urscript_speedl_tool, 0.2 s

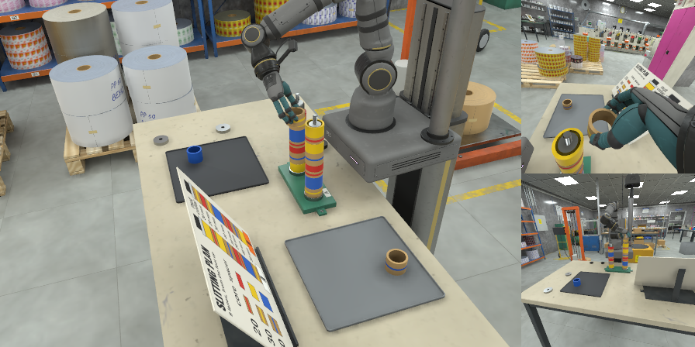R 55 562 1017, 55 82 -13, -22 -1 -97, 42, tips 12 10 104, 18 64 105, 3 65 105. Base. Camera 1646, -3 59 81, 100 5 0

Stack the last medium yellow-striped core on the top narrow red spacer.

speedl(in_tool([-0.002, -0.231, -0.060, -0.08, 0.00, 0.10]), a=5)
rq_move(170)
set_thumb([0.000, 0.000, 0.000])
set_index([0.000, 0.000, 0.000])
set_middle([0.000, 0.000, 0.000])
set_base([0.000, 0.000, 0.00])
